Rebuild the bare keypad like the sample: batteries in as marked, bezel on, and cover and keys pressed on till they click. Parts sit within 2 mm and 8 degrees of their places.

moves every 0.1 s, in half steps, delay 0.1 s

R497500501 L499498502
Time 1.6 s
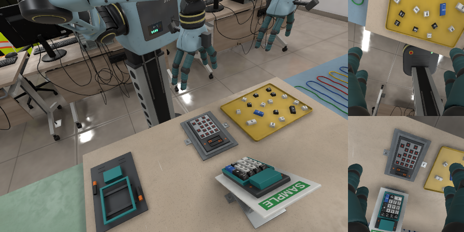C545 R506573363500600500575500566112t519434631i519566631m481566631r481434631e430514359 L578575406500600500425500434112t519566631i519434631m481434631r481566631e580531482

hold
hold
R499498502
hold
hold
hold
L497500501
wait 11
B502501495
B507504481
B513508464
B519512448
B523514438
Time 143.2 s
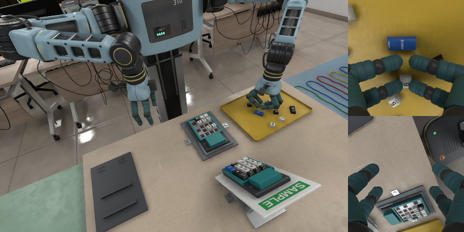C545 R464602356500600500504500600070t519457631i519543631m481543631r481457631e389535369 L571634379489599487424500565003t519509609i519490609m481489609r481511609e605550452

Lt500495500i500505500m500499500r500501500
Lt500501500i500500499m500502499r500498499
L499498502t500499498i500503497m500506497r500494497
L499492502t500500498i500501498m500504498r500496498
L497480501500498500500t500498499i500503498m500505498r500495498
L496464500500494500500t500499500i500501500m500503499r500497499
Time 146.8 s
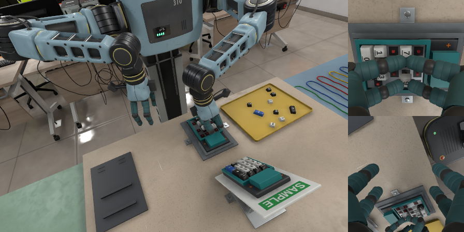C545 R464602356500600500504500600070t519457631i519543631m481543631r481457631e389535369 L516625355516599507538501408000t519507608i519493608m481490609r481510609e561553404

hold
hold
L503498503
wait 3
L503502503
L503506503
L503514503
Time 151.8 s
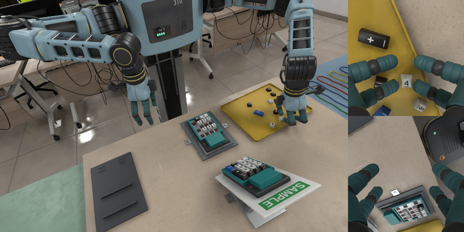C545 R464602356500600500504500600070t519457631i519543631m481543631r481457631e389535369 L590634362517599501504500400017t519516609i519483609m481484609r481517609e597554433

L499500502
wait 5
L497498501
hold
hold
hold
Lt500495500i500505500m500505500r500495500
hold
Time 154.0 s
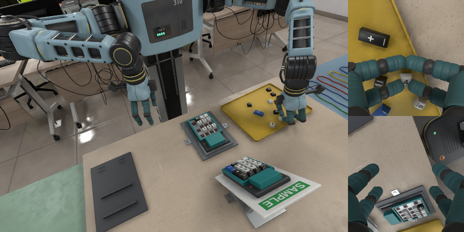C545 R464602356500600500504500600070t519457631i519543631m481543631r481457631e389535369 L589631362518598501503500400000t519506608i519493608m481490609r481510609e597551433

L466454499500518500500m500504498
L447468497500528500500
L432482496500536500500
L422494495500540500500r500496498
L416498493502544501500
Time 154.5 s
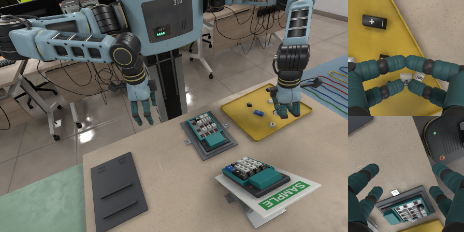C545 R464602356500600500504500600070t519457631i519543631m481543631r481457631e389535369 L580624361518598497485500401000t519506608i519493609m481490610r481510609e596548431

L412500493502544501500
L411500495499546502500
L411498495499544502500
L411498495499546502500
L411498495500546500500
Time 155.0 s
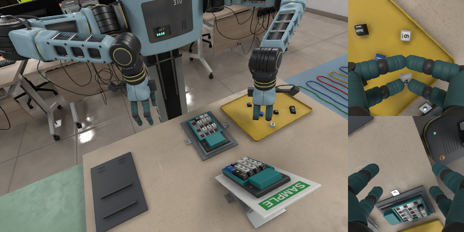C545 R464602356500600500504500600070t519457631i519543631m481543631r481457631e389535369 L561624359516598492454500411000t519506608i519493609m481490610r481510610e592548425

L411500495500546500500e466498466
L411500495500544500500e465498464
L410500497499544502500e465500466
L410498497499544502500e464498467
L409498499499544502500t500499500i500501499
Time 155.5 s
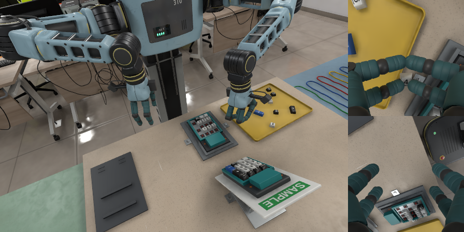C545 R464602356500600500504500600070t519457631i519543631m481543631r481457631e389535369 L542624358513598487427501432000t519506608i519493609m481490610r481510610e584548418

L412500498499544502500
L416502498500542500500
L431502499500536500500
L445504501500528500500i500502499
L465502501499518502500
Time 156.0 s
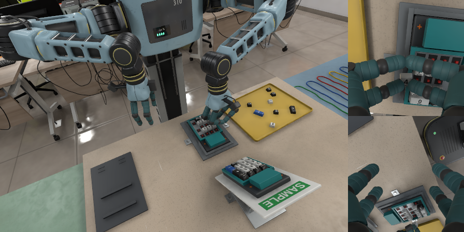C545 R464602356500600500504500600070t519457631i519543631m481543631r481457631e389535369 L524624357509598484410501457000t519506609i519493609m481490610r481510610e576549411

L480502502t500499499
L493500501499504502500
hold
L501498503
hold
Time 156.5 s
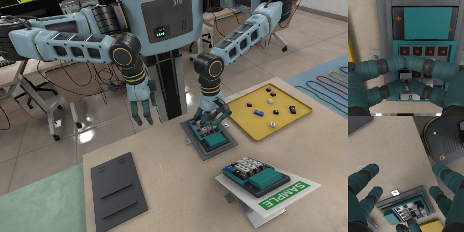C545 R464602356500600500504500600070t519457631i519543631m481543631r481457631e389535369 L520625357507598484407500462000t519506609i519493609m481490610r481510610e575549411

hold
hold
hold
L503500503
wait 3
L501502503
L501506503500498500500
L503512503
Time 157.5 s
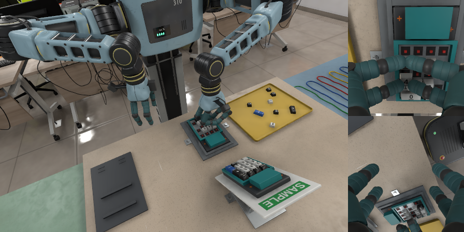C545 R464602356500600500504500600070t519457631i519543631m481543631r481457631e389535369 L520625357507598484407500462000t519506609i519493609m481490610r481510610e575549411

L503520503
L503526503
L501528503
L501526503
L501528503
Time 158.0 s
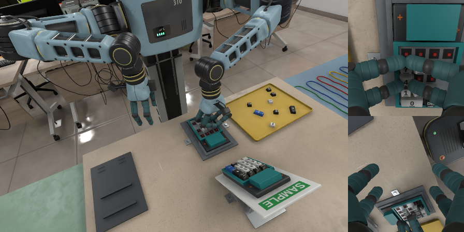C545 R464602357500600500504500600070t519457631i519543631m481543631r481457631e389535369 L521628357507598484408500462000t519506609i519493609m481490609r481510609e574551410

L501526503
L500526504
hold
L500522504t500500499
L502514505
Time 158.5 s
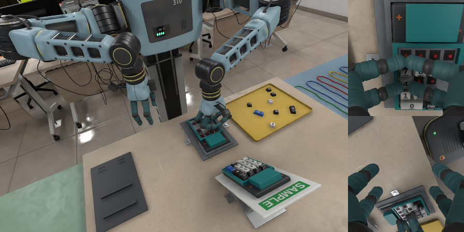C545 R464602357500600500504500600070t519457631i519543631m481543631r481457631e389535369 L521629357506599485408500462000t519506609i519493609m481489606r481510606e574552410

L502506505
L502500505
L500496504t500499500
L500496504t500498500i500502499
hold
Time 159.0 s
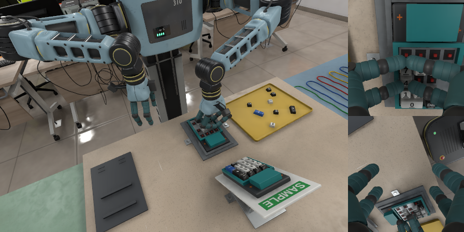C545 R464602356500600500504500600070t519457631i519543631m481543631r481457631e389535369 L521629357507599485408500461000t519507608i519493609m481490609r481510609e574551411

hold
hold
L501498503t500499499
L501492503t500502499i500499499m500502498r500498498
L505484504498498499500t500507500i500494500m500497499r500503499
L512476507498494499500t500510500i500491500m500494499r500506499
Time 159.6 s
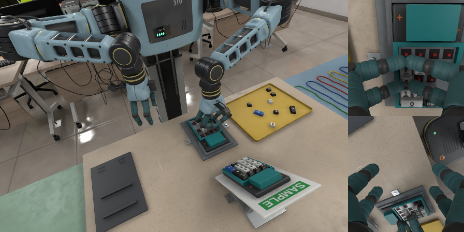C545 R464602356500600500504500600070t519457631i519543631m481543631r481457631e389535369 L521628357507598484408500462000t519507608i519492609m481490609r481510609e575551411

L532478516500486500500m500493501
L555486523500474500500
L587492536500460500500m500497500
L611498546500450500500m500499500
L626498555502442501500i500499500
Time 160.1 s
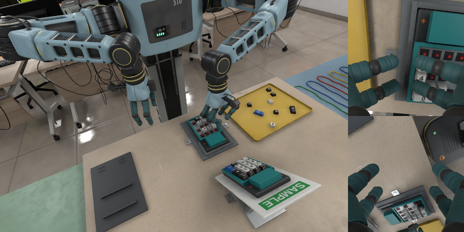C545 R464602356500600500504500600070t519457631i519543631m481543631r481457631e389535369 L529624360509598484414500449016t519516609i519484609m481484609r481516609e581549415

L632500558502438501500
L634500558503438499500e566492582
L635500561501438498500e561490588
L633500560501438498500
L632502562503436499500
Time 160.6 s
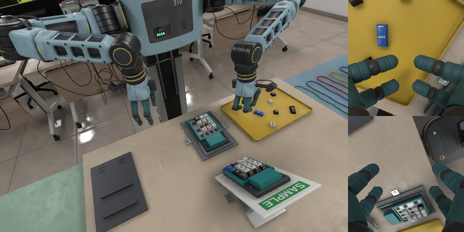C545 R464602356500600500504500600070t519457631i519543631m481543631r481457631e389535369 L559624373515598490447499415017t519516609i519483609m481484609r481516609e599547437

L627504560503438499500
L619510557503442499500
L597522547501452498500
L573534537501464498500
L545540523501478498500
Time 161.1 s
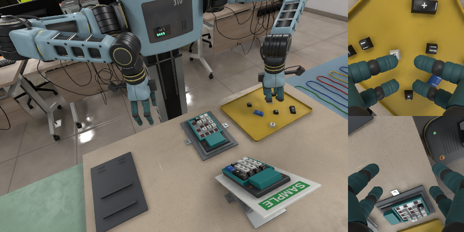C545 R464602356500600500504500600070t519457631i519543631m481543631r481457631e389535369 L583626384517599497483500401017t519516609i519483609m481484609r481516609e605548451

L522540514
L508530506
L501518503
L499508502
hold
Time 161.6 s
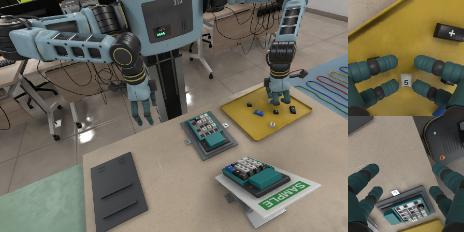C545 R464602356500600500504500600070t519457631i519543631m481543631r481457631e389535369 L589634387517598499493501400017t519516609i519483609m481484609r481516609e605551453

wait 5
L497498501
hold
hold
hold
Lt500495500i500505500m500505500r500495500
hold
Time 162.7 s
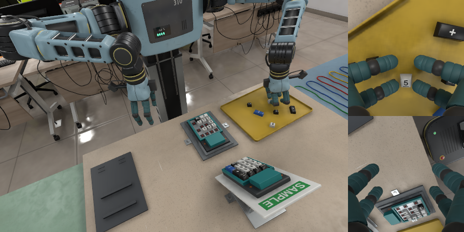C545 R464602356500600500504500600070t519457631i519543631m481543631r481457631e389535369 L588634387518598499493500400017t519516609i519483609m481484609r481516609e605551453

Li500505500m500505500
Lt500495500i500505500m500505500r500495500
Lt500495500i500505500m500505500r500495500
Li500505500m500500499r500501500
Lt500495500i500505500m500499499r500501500
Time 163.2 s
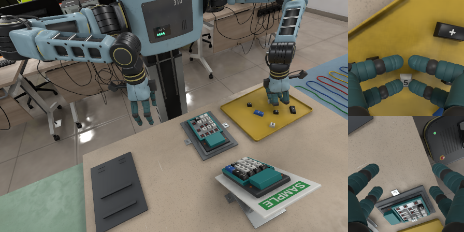C545 R464602356500600500504500600070t519457631i519543631m481543631r481457631e389535369 L588634387517598499493500400001t519508609i519491609m481489610r481511610e605551453

L500502500t500499500i500501499m500503498r500497498
L500500500t500499498i500503497m500506497r500494497
L499496502t500500499i500502498m500505499r500495499
L499488502t500499499
L496472500
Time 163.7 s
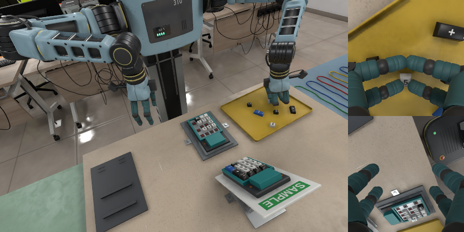C545 R464602356500600500504500600070t519457631i519543631m481543631r481457631e389535369 L588633387517598499493500400000t519507608i519493608m481490610r481510609e605551453

L491456496500502500500m500504498e502480501
L480450491500508500500e498480495
L466454488500516500500e494478482
L448470478500522500500
L436482471500528500500
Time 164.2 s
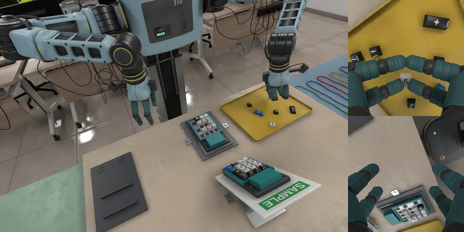C545 R464602357500600500504500600070t519457631i519543631m481543631r481457631e389535369 L585625385517598498487500401000t519506608i519493608m481490610r481510610e605548453

L425494466500534500500
L419498466500536500500
L417498465499538502500
L417498465499536502500
L417500465499536502500
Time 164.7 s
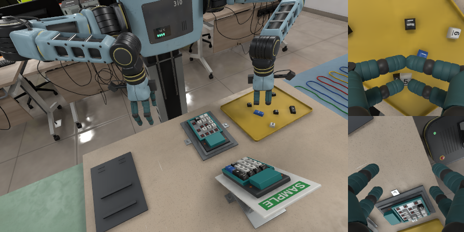C545 R464602356500600500504500600070t519457631i519543631m481543631r481457631e389536369 L567624376516598494460501408000t519506608i519493608m481490610r481510610e600547439

L417500465500536500500
L417500465500538500500
L417498465499538502500
L416498467499538502500
L416498467499536502500e452498443
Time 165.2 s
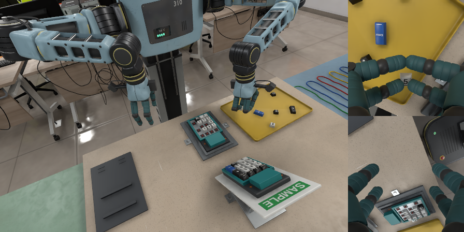C545 R464602356500600500504500600070t519457631i519543631m481543631r481457631e389536369 L549624368514599490437501423000t519506608i519493608m481490610r481510610e592548426

L416500467497536501500
L414500466497536501500
L416500467497538501500
L416498467499538502500
L418498468499536502500
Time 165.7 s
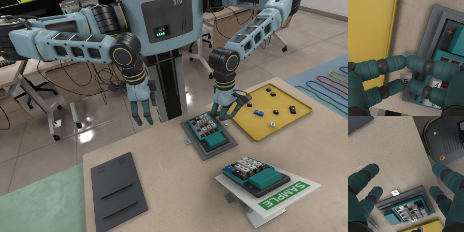C545 R464602356500600500504500600070t519457631i519543631m481543631r481457631e389535369 L532624361511599487420501440000t519506608i519493608m481490610r481510610e584548417

L421500471499534502500
L434502477497528501500
L449504483497522501500
L468502489498514499500
L483502495500508500500
